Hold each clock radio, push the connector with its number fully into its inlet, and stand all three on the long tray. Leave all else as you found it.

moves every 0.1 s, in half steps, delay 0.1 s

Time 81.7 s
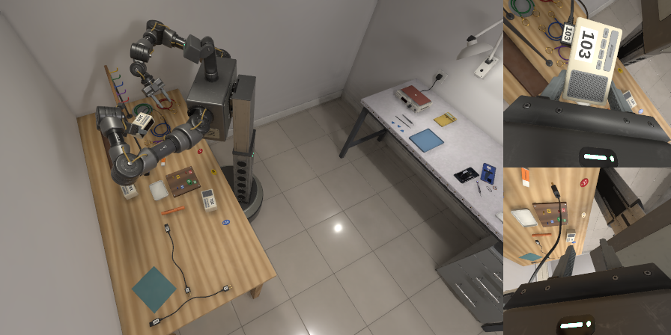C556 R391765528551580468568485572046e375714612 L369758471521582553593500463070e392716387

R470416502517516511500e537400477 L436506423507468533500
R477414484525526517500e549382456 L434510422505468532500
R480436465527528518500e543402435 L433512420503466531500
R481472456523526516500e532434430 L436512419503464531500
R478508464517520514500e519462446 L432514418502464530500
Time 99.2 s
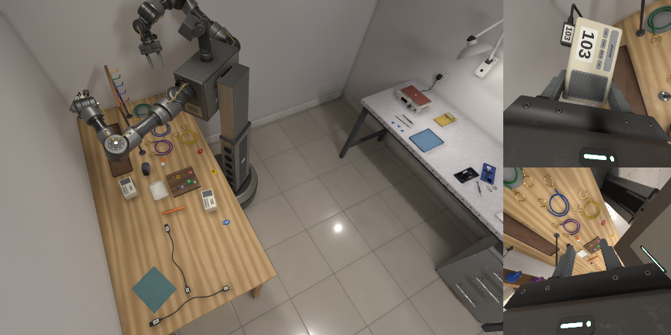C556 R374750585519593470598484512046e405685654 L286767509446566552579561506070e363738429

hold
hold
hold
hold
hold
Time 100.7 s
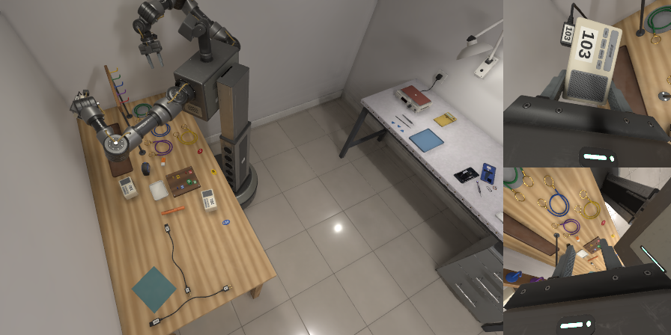C556 R374750585519593470598484512046e405685654 L286767509446566552579561506070e363738429

hold
hold
hold
hold
hold
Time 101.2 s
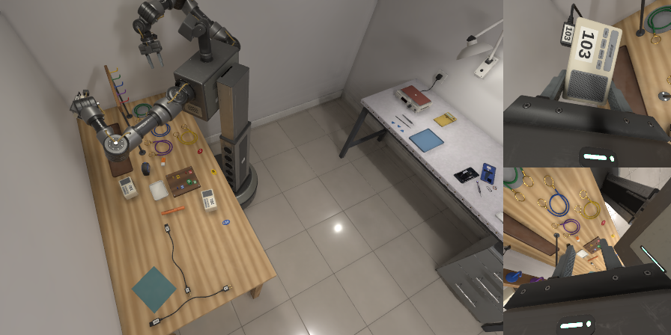C556 R374750585519593470598484512046e405685654 L286767509446566552579561506070e363738429

hold
hold
hold
hold
hold
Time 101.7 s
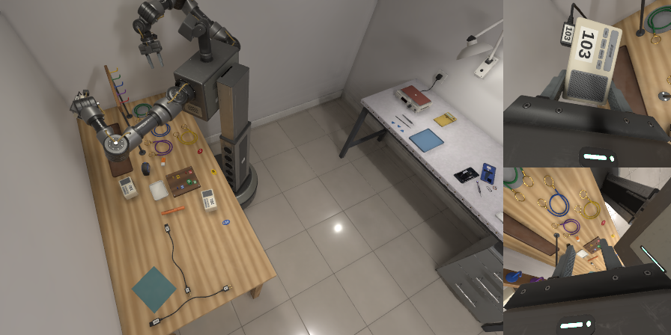C556 R374750585519593470598484512046e405685654 L286767509446566552579561506070e363738429

hold
hold
hold
hold
hold
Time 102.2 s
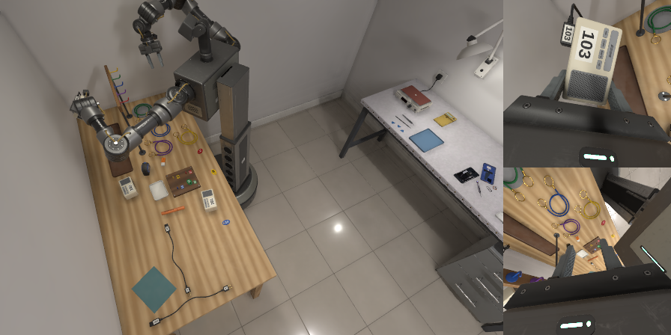C556 R374750585519593470598484512046e405685654 L286767509446566552579561506070e363738429

hold
hold
L497508501503496492500
L496520499505492482500
L491534499507488471500
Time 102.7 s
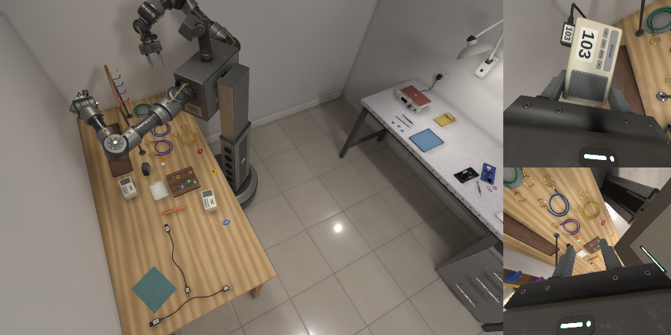C556 R374750585519593470598484512046e405685654 L285768509448568552582557508070e362738429

L488542497508482462500
L485550490508476452500
L487550484507470450500
L487544477504464450500
L489540476501462452500
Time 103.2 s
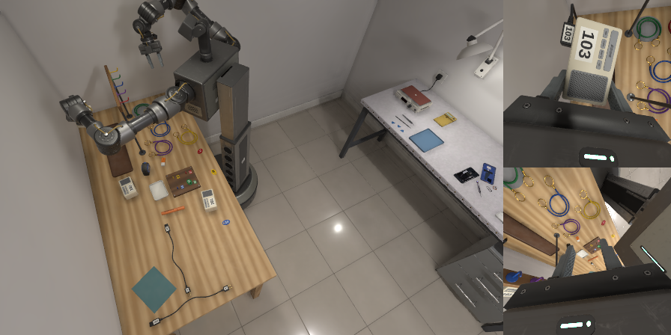C556 R374750585519593470598484512046e405685654 L282781506468582547593519530070e353735436

L492552494499472468500
L493570514500486486500
L496578528501494496500
L497576534
L498572539
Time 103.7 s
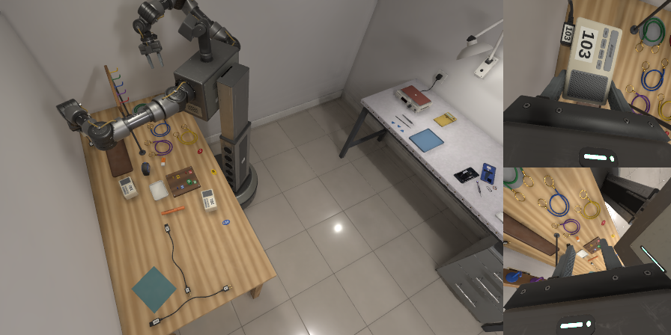C556 R374750585519593470598484512046e405685654 L279799508478588542588500547070e345735443

L498572547e480512523
L499566552
L499562559
L498556564502502501500
L498552568
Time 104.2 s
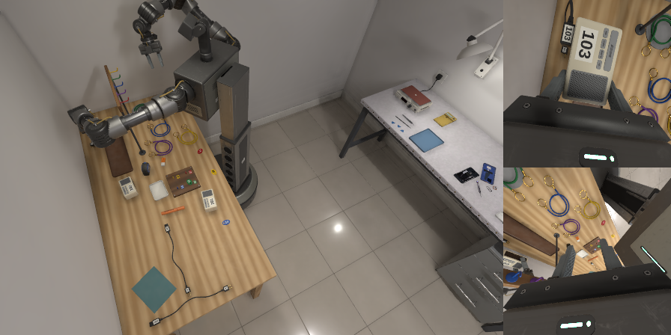C556 R374750585519593470598484512046e405685654 L278818521478588542588500547070e339740450

L497550570
L498550571
L499552567
L499558562
L499564548
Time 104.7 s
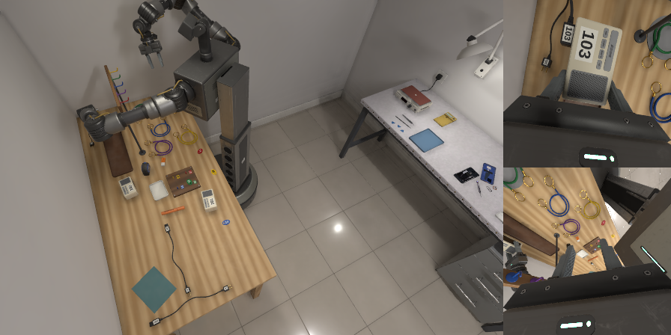C556 R374750585519593470598484512046e405685654 L278833539478588542589500546070e330747464

L499570533
L501574517e492538531
L501572506e496536524
L500552500e496528517
L501534498e499520509
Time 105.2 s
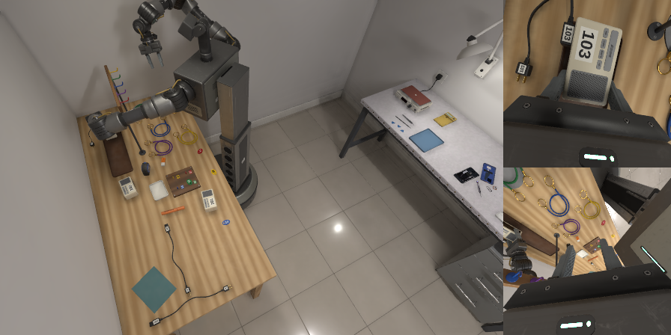C556 R374750585519593470598484512046e405685654 L277853545478588542589500546070e326757475

L500516500
L503510499
hold
hold
L500500500
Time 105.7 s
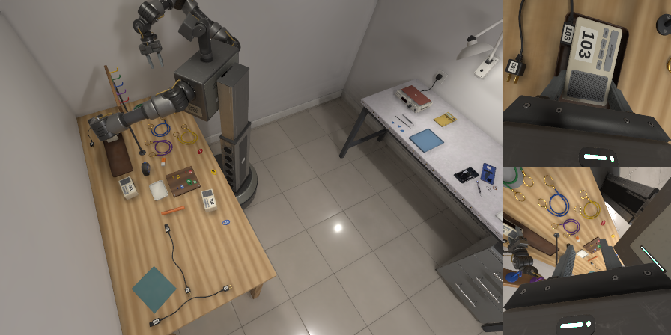C556 R374750585519593470598484512046e405685654 L277857545478588542589500546070e326760476

hold
L500502500500500500516
hold
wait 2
L500496500
L500480500
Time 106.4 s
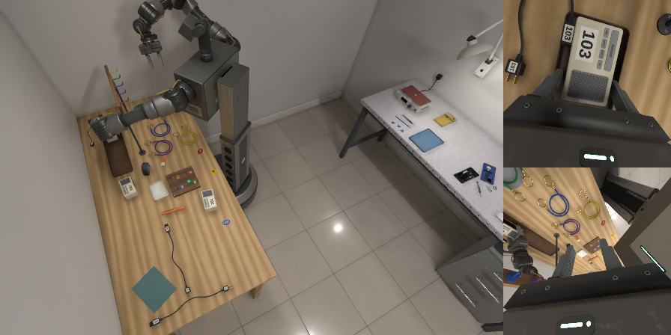C556 R374750585519593470598484512046e405685654 L277857545478588542589500546086e326760476

L500460500
L502436501
L503422495501496498500
L517428468505478489500
L530442436509456479500
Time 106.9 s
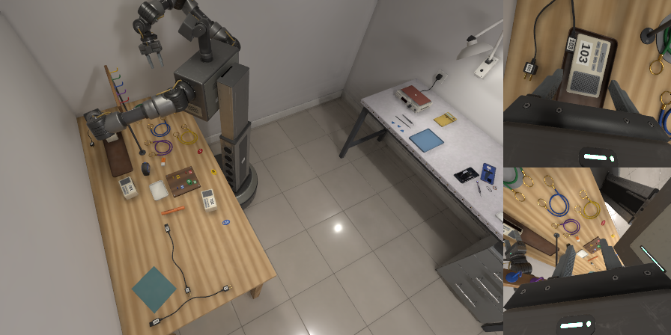C556 R374750585519593470598484512046e405685654 L278843544477588542587499549086e327754472

L538466410512442474500
L538484396512434474500
L535488389510432478500
L533480390509434482500
L532468391506440487500
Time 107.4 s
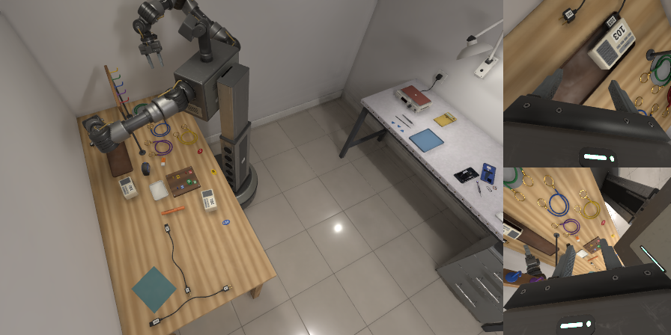C556 R374750585519593470598484512046e405685654 L287835518473589537545477586086e340749450

L529458392503444492500
L526446397499448497500
L525440401497450501500
L522442416498458503500
L521446430497466505500
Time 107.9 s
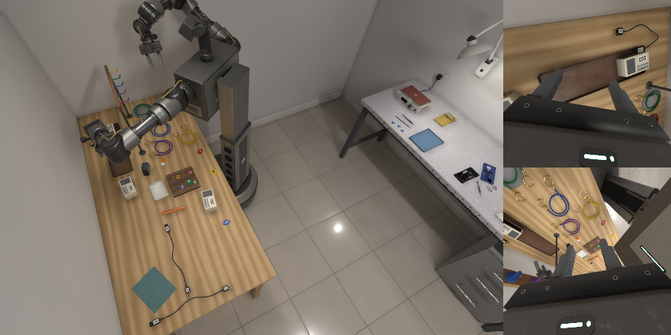C556 R374750585519593470598484512046e405685654 L294822490461589522497475597086e359743432

L516454448495474504500
L510466463495482504500
L505482482498490503500
hold
hold
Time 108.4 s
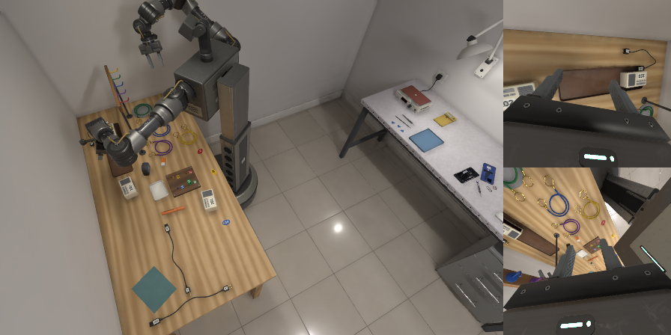C556 R374750585519593470598484512046e405685654 L298813479454588512480476595086e369741425

hold
hold
hold
B495500505
B487500514
B477499525
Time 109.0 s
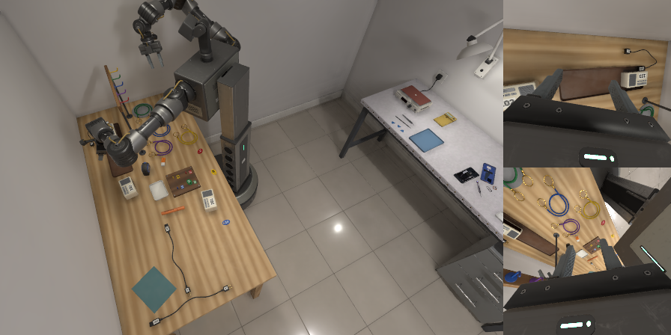C556 R374750584519593470598484513046e406685654 L299813478455588512480477595086e370741425

L507496493 B468499536
L508496491 B459498545
R507496493 B453498551
L504498498 B445497558
B440496563
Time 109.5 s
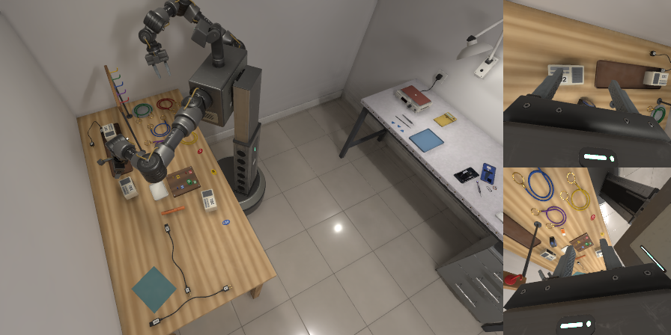C556 R390750561523593473595484528046e410685637 L332813445453588505466476591086e405741406

B436496568
B433495571
L504496501 B430495573
B430495571
R502500504 B431495570
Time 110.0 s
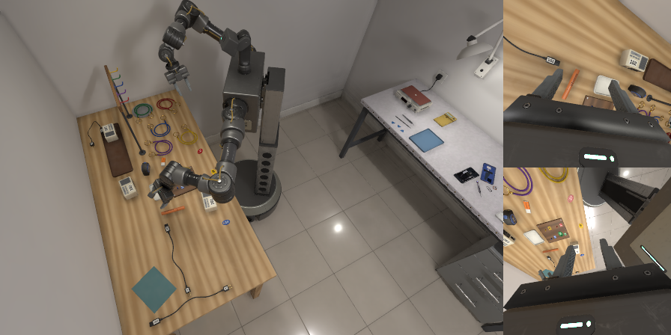C556 R425750529530593480584484552046e423685609 L399813402453588493443476579086e479741384

B434495568
B437496564
B441496559
B448497553
L496500502 B454497546
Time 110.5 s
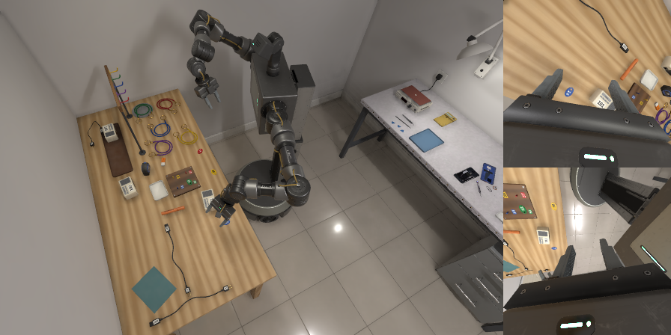C556 R465749509533594488569484571046e444685585 L472813379456588481426476562086e554741381

B463498537
R492502504 L493502503 B472498528
L492502502 B481499518
L492502502 B490499508
L492500502 B497499505
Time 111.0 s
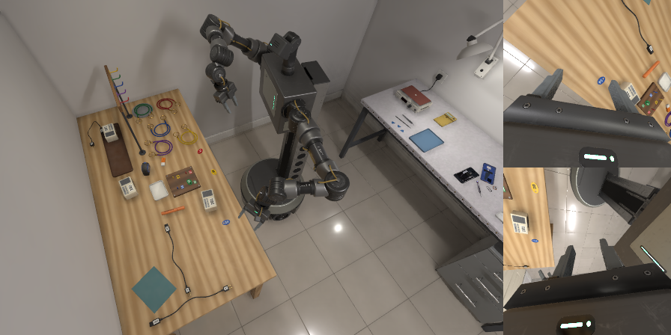C556 R485749504534594492561484578046e457685575 L506813376458588477419476554086e593741388

B501499511
B501499521
B500499532
L507500497 B499499540
B500499547
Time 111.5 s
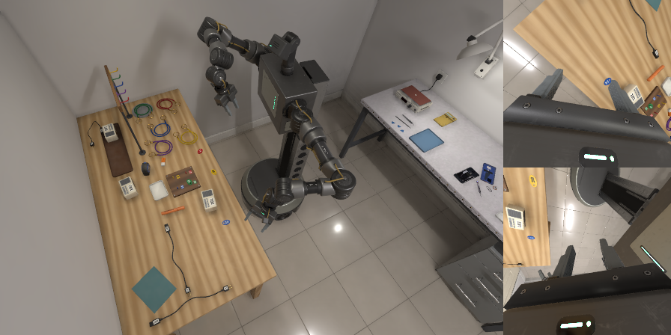C556 R487750499535593494555484582046e457685570 L517813372461588474415477548086e602741390

L503500499 B500499553
R497500501 B500499560
L500500500 B500499566
B500499572
B499499576
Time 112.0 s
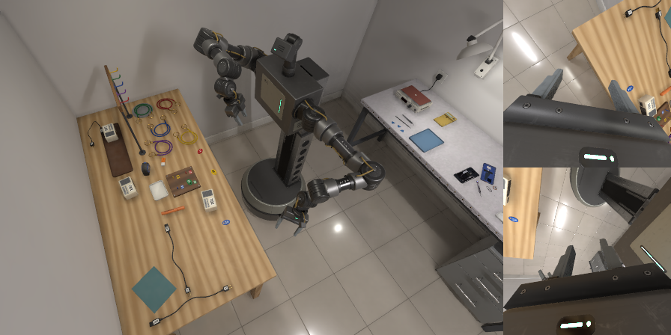C556 R500750483536593502536484592046e454685547 L556813366467588466407477528086e634741401

L503498502 B499499579
R502500501 B500499581
L501498503 B500499582
B500499582
L500500500 B500499580
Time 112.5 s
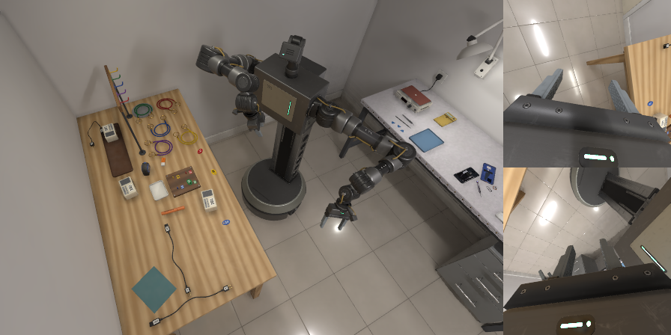C556 R523750467533593513507484599046e460685515 L612813372479588458403477499086e675741429

B500499578
B500499574
B500499570
B500499564
B500499558
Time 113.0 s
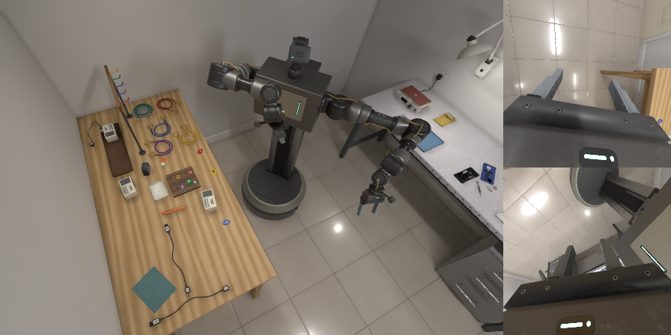C556 R547750459528593521479484597046e473685486 L659813392491588454407476472086e704741465

L497500501 B500499551
B501499543
R497500501 B501498534
L497498498 B501498527
R496500499 L497498498 B500498518
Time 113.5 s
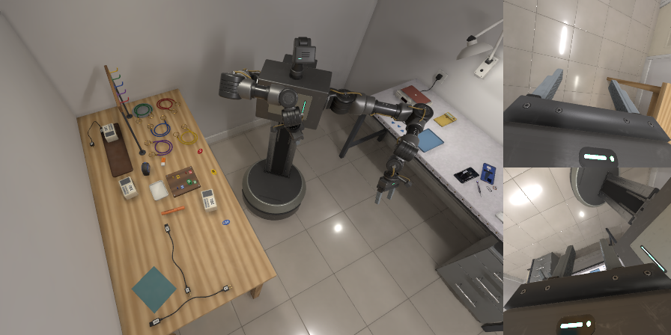C556 R562750457524593526464484592046e486685471 L683813410499588453413476457086e716741491

L497498498 B501498508
B504498503
B512498506
B520499515
R496502492 B529499528
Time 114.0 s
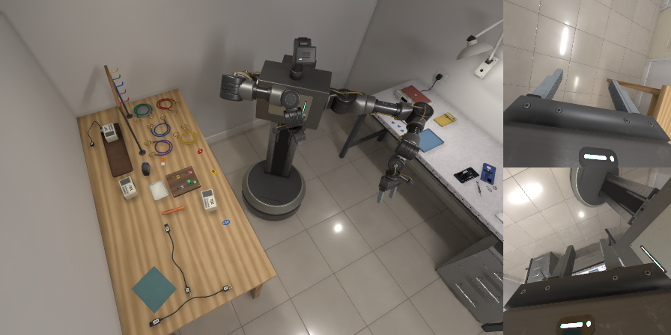C556 R562749455524594526462485591046e487685467 L684813409500588452413476456086e717741492

B538500537
R504500498 L503504499 B546501544
L503502499 B552503549
B557503550
L501500498 B563504550
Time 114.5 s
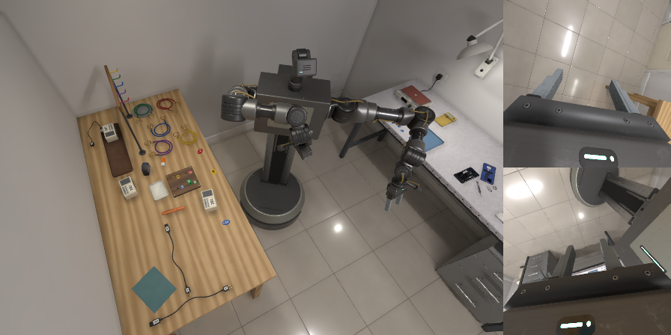C556 R567749432521593528453484587046e490685440 L693813399505588453418476447086e717741485

B566505550
B570505551
B571505549
B571506548
R502500501 B571506547
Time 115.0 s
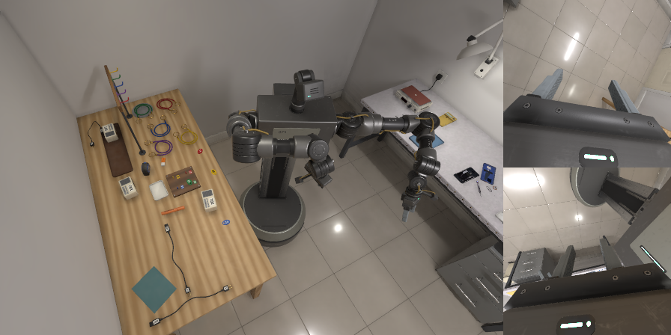C556 R580750398516593532439484578046e503685394 L710813387513588455428477434086e719741476

B569505542
B566505538
B562505536
B556504531
R499498504 B551503526
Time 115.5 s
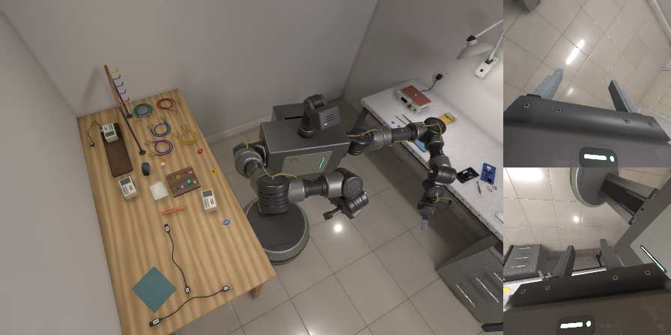C556 R598750367511593534427484566046e523685350 L728813377520588457440477423086e723741468

B543503522
L497498501 B536503519
R497498505 B528502513
B520502506
B511502502
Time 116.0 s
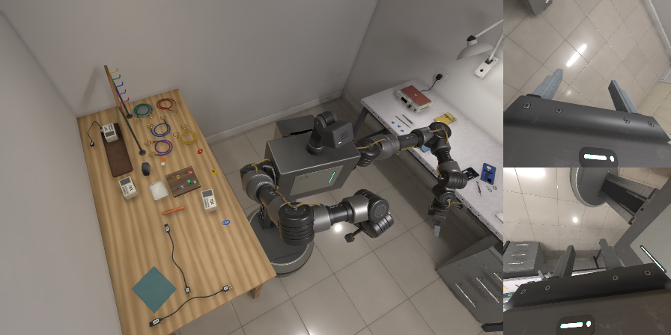C556 R610750350508593535422484560046e539685325 L739813372523588459447476419086e726741461

hold
hold
hold
hold
hold
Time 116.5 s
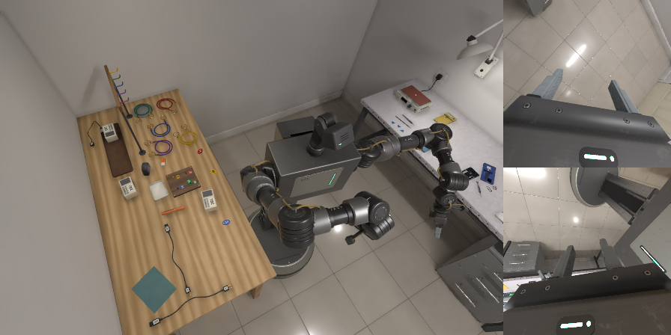C556 R610749349508593535422484560046e539685322 L739813370524588459447476419086e727741458

hold
R498500499
hold
hold
hold
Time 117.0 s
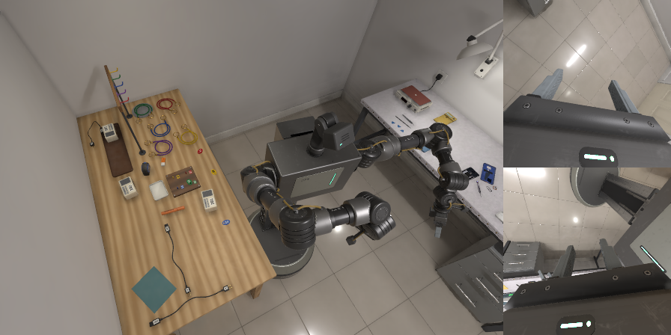C556 R611750349508593535422484560046e540685322 L739813370524588459447476419086e726741459

R494506484502502494492 B500500500
R487514465503506488500
R477522444506512480500
R469528427509516475500
R463534411511520469500
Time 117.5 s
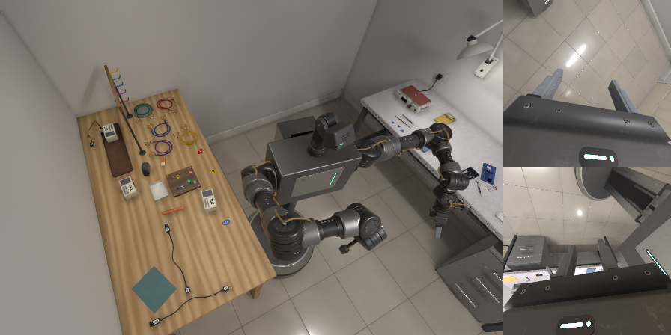C556 R608753340520591537424491564038e531691315 L739813371524588459447476419086e726741459

R462538402513524466500
R462538398513528466500
R462538395515532467500
R461538392516536469500e387588489
R458538393517538471500e398584502
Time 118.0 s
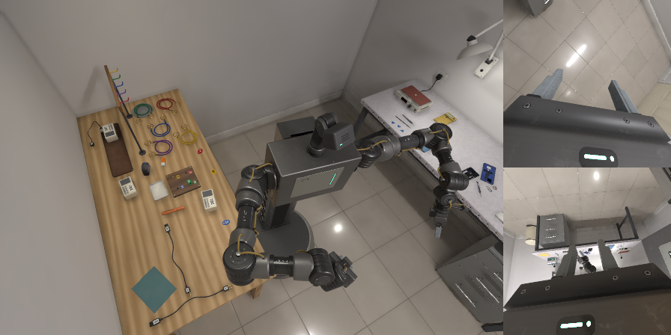C556 R597763313555574538442502581038e499715303 L739813370524588459447476419086e726741459

R458536393516540472500
R458538390518542473500
R458538390518542476500
R454540392519544479500
R447540395521546480500
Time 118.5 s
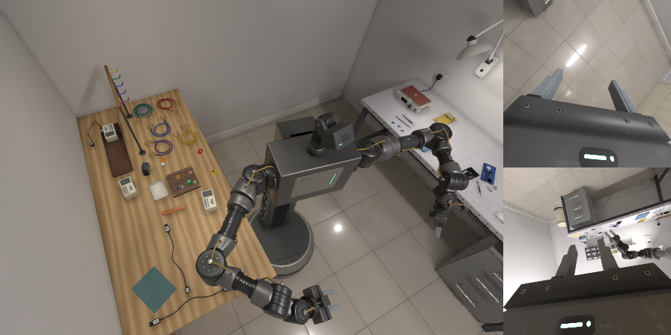C556 R586774284582553521476498597038e476737305 L739813370524588459447476419086e726741459

R436542402522548481500
R423546410523550484500e439550534
R413546425523550487500
R403546440524550489500
R396546455524550489500
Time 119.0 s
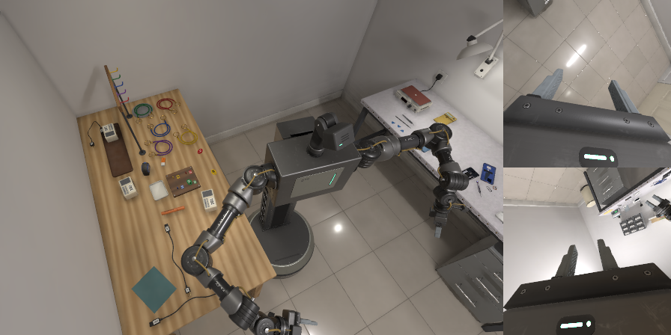C556 R565786260592538491519477595038e460752314 L739813370524588459447476419086e726741459

R387546471524552492500
R385546486526552493500
R381544495525552495500
R381544502526550498500
R380544507527550499500e443480568
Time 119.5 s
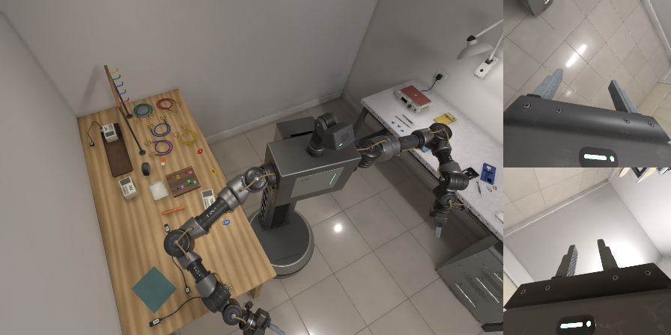C556 R534798255581539457558455568038e441758332 L739813370524588459447476419086e726741459

R379546508526552501500e452474562
R376546509528552502500e458470556
R381546509527550503500
R379544508527550506500
R377546512529550507500
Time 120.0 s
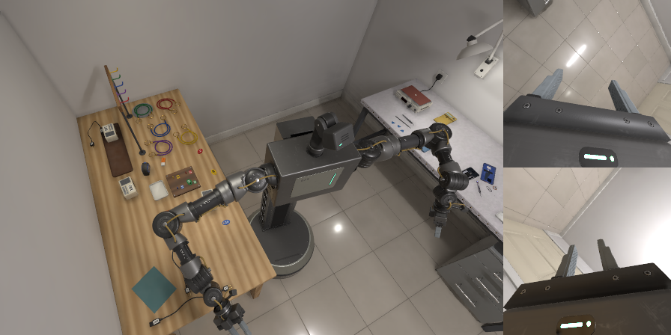C556 R501810257554554436580444521038e428752348 L739813370524588459447476419086e726741459

R379544513527548506500
R380546514528548509500
R380546514527548511500
R380544514527548511500
R379544516528546512500
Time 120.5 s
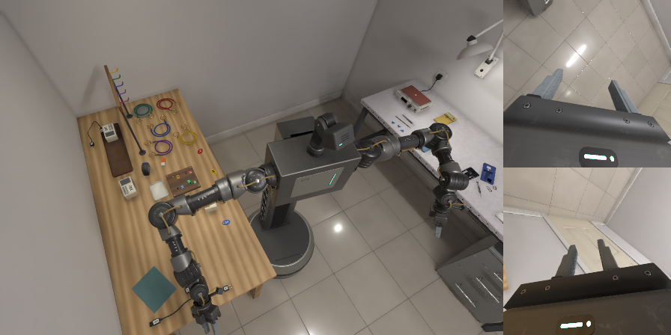C556 R468823261520573435582451470038e424747356 L739813370524588459447476419086e726741459

R381544517527546513500
R380544518527546513500
R383542521527546513500
R381542519526546515500
R381542519527544518500
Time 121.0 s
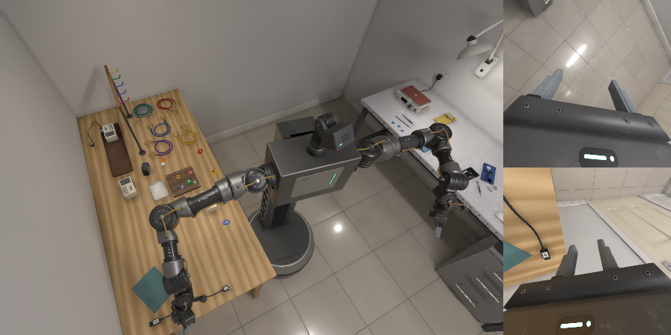C556 R436834267487588454564472428038e425748353 L739813370524588459447476419086e726741459

R389540519525542517500e528524454
R401534518522538514500e531524453
R418526515518530512500e532524456
R439522512515522510500e531518458
R457514507510516507500e526516464
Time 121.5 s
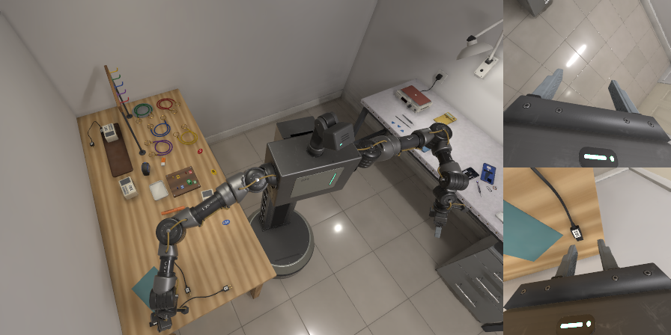C556 R409843272464591480537495407038e432755343 L739813370524588459447476419086e726740459

R471508504507512507500
R486506503
hold
hold
hold
R500504507500496500500
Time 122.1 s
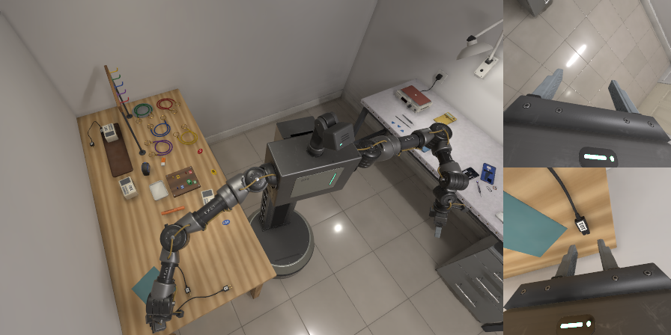C556 R404845273460591487531500405038e436757338 L739813370524588459447476419086e726741459

R497512512500492500500
R497526512500490500500
R498540506500488500500
R500550500501488498500
R501554498500490500500
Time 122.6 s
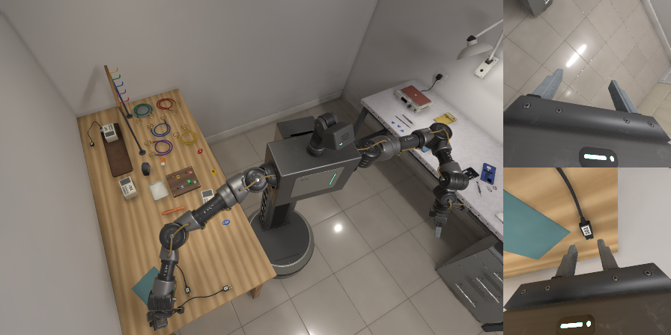C556 R403850275460590484537500407038e435759340 L739813371524588459447476419086e726741459

R500544500500494500500
R500530500
R500518500
R502512501
hold
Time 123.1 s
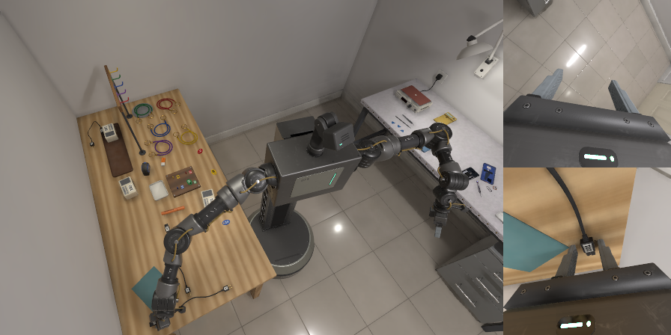C556 R403861275461591483542501409038e438764338 L739813370524588459447476419086e726741459

hold
hold
R500500500498500499462
hold
hold
hold
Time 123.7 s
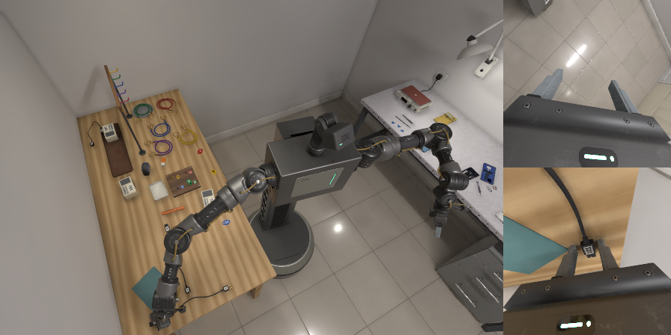C556 R403861275462591482542500409038e438765338 L739813370524588459447476419086e726741459

hold
hold
R500490500
R500474500
R500454500
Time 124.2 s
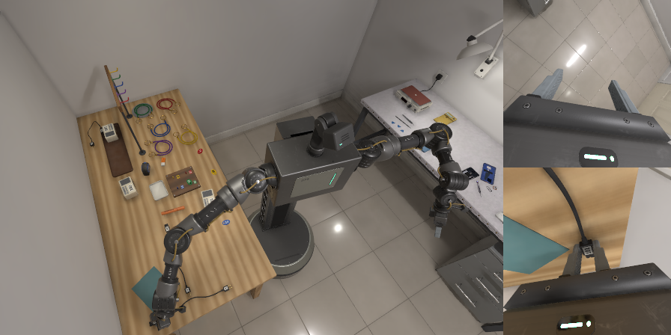C556 R404861275462591482542500409022e437764339 L739813370524588459447477419086e726741459

R503436499
R512422496502496501500
R529416493502492501500
R549418484503488499500
R568428478503482499500
